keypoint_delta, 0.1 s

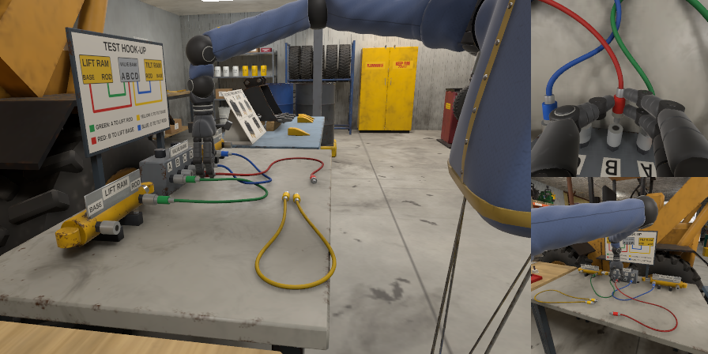R -187 292 1128, 2 100 0, -10 0 -100, 12, tips 0 -19 175, 15 15 177, -15 16 177. Base. Camera 354, -1 27 96, 100 2 0

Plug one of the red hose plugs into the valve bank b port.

R499500501498499488500499512t500533482i500474487m500473487 B500500500
